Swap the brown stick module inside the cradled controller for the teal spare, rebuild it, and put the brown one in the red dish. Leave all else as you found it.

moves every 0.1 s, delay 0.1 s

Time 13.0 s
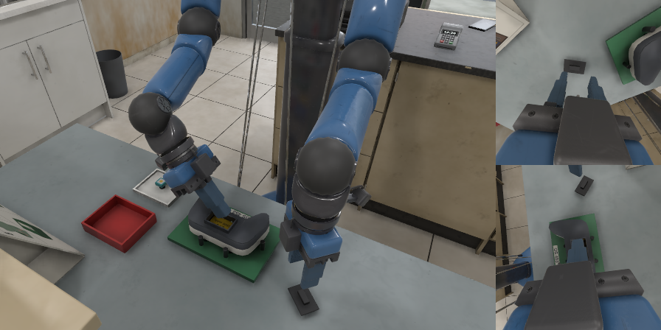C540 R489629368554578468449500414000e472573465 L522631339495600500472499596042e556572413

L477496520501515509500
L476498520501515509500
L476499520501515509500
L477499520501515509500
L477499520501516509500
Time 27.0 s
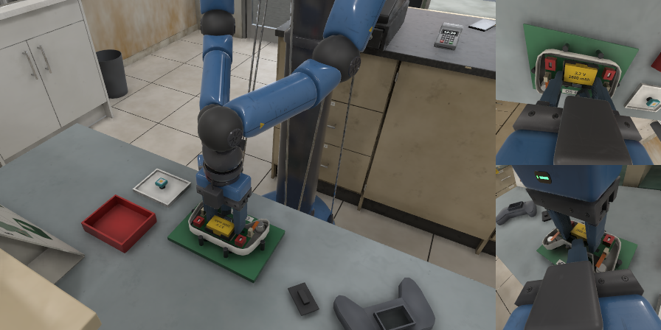C540 R489638378515539409401499483000e480584505 L489641373500600500413500550057e546576428

R499514501 L500493500
L500492500
R500514500 L500498499
L499500498
hold
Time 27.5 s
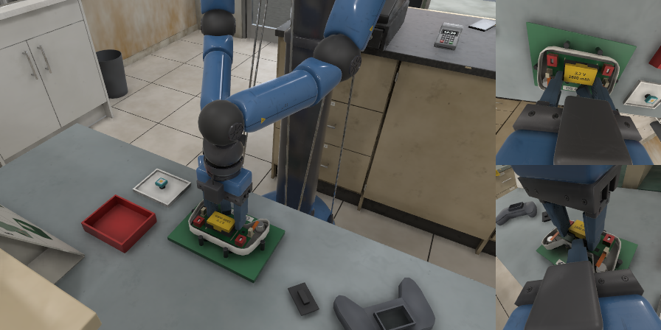C540 R489638378515538409401499483000e480584504 L489638374500600500413500550057e547576429

hold
hold
R499514501
L499501497
L498502496
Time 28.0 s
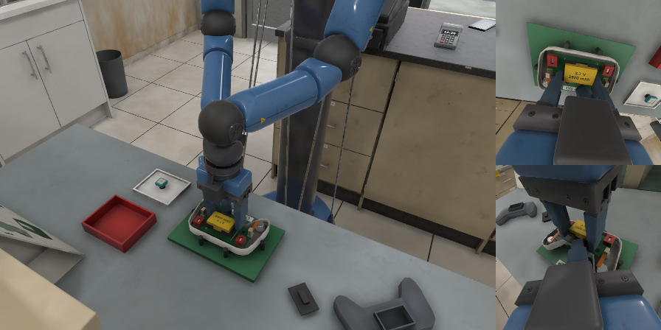C540 R489638378515538409401499483000e480584504 L489638374500600500413500550057e547576429

hold
hold
hold
R499510501 L499495497
R499507501 L498488496
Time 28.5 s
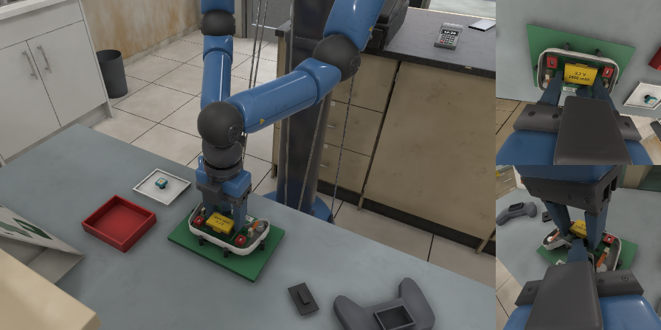C540 R489638378515538409401499483000e480584504 L489638373500600500413500550057e546576428

R499504501 L498482494
R499501501 L501480494
L511485493
L524493491
L537500488
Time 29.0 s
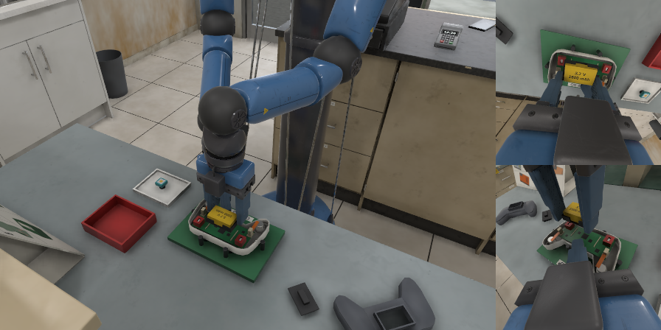C540 R489638378516540410401500483000e480584505 L493630369500600500413500550057e548577427

R500502501 L546504486
L550506485
L551506485
L551505485
L549506485
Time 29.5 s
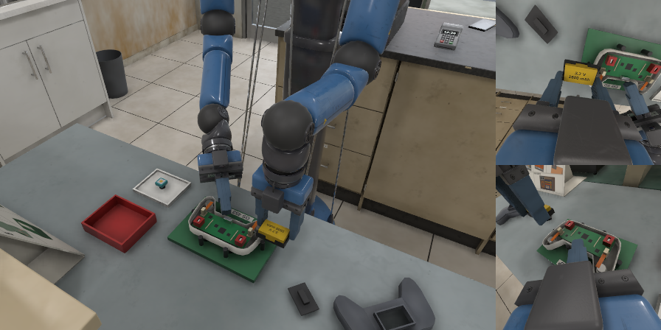C540 R489638378515540410401499483000e480584505 L520632361499600500413499550057e560580430

L545511487
L538517489
L527526492
L517532495
L508529498
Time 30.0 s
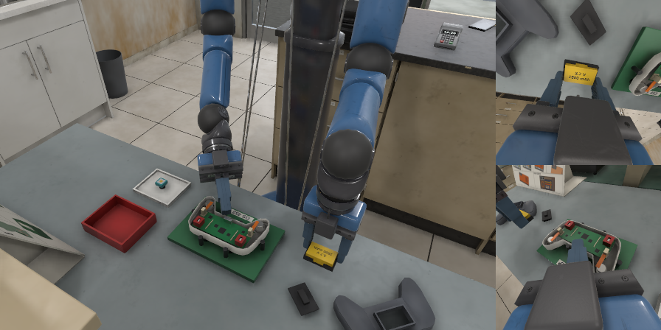C540 R489638378515540410401499483000e480584505 L537642355499600501413499550057e565581430

L503522499
L500514499
L499508500500500500511
hold
hold
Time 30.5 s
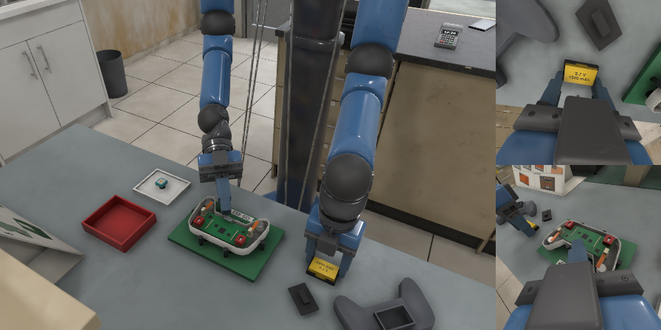C540 R489638378515540410401499483000e480584505 L539651355500600500413500550057e565580429

L500501500
hold
hold
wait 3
L500499502
hold
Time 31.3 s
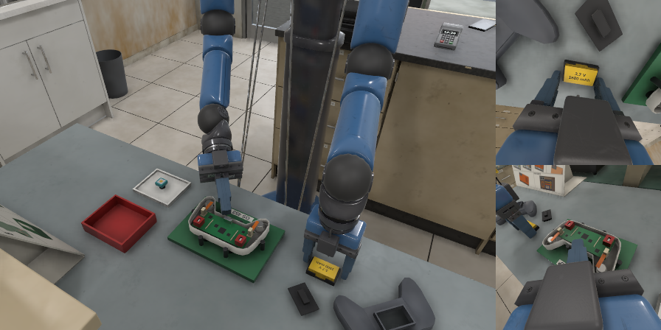C540 R489638378515540410401499483000e480584505 L539651355500600500413500550068e565580429

hold
hold
L500494500
L500487501
L500477501
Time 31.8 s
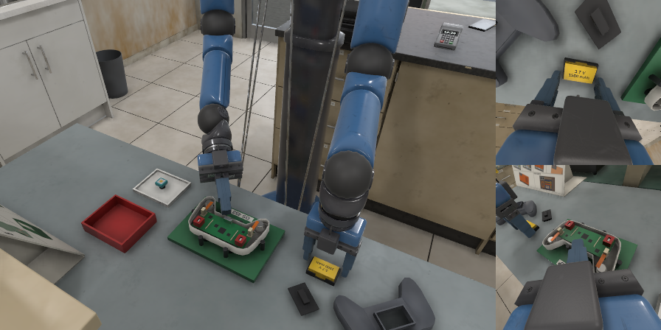C540 R489638378515540410401499483000e480584505 L539648355500600500413500550068e565581430

L499469500
L495469501
L488475503
L475482506
L463488510500500500460
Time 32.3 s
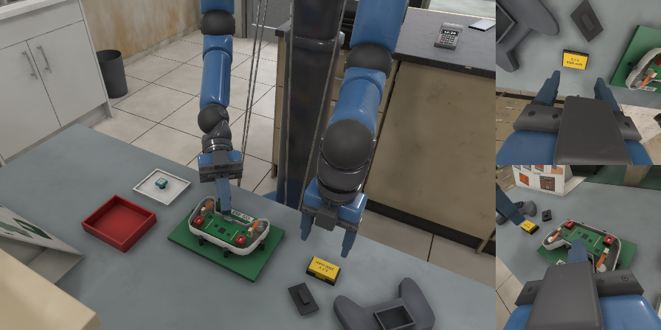C540 R489638378515540410401499483000e480584505 L535635356500600500413500550068e565581431

L455494513500500500460
L453498513500500500460
L455499513
L458499512
L465501510500500501465
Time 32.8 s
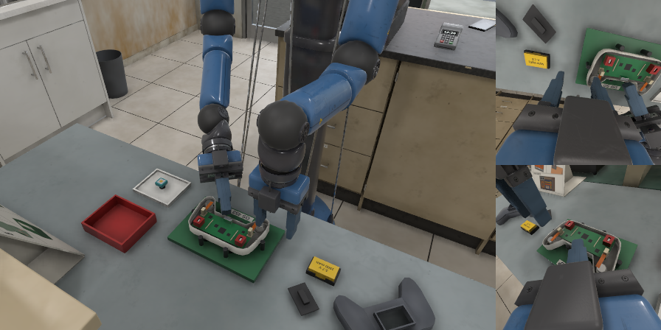C540 R489638378515540410401499483000e480584505 L509632364500600500413500550039e555579429

L474502507
L485505504
L493506501
L498504500
hold
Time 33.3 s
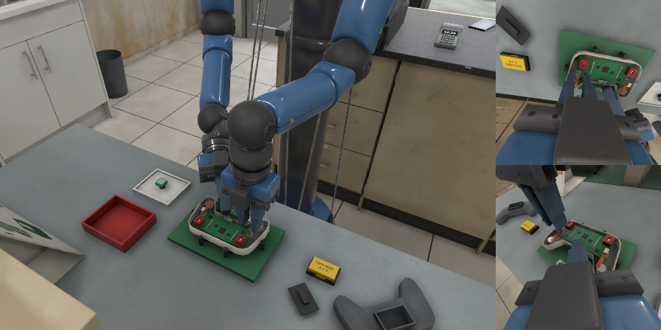C540 R489638378515540410401499483000e480584505 L501634367500600500413500550019e552578428

hold
hold
hold
L500506501
L500512501
L500513500
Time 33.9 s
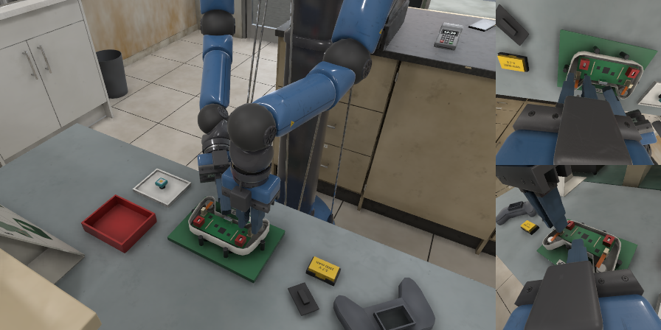C540 R489638378515540410401499483000e480584505 L501637367500600500413500550019e552578429

L500510500
L500506500500499500500
hold
hold
L500499500500500500481
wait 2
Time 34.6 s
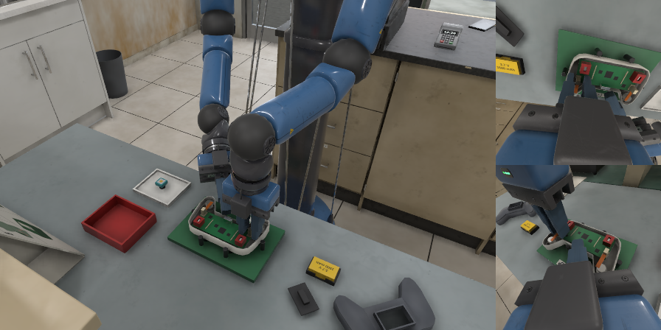C540 R489638378515540410401499483000e480584505 L501640367500600500413500549019e552578429

hold
hold
hold
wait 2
R500505501
R500509501
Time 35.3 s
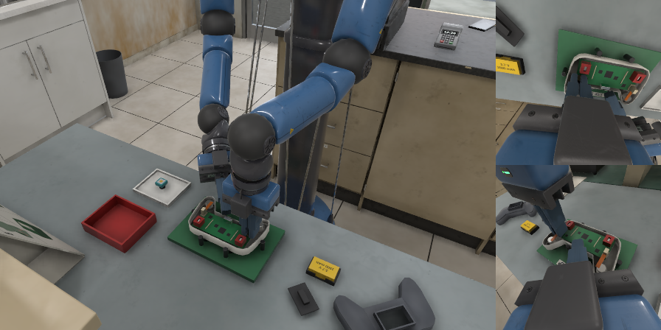C540 R489638378515540410401499483000e480584505 L501640367500600500413500549006e552578429

R500512501 L500498500
R500514501 L500496500
L499494500
L499492500
R499513501
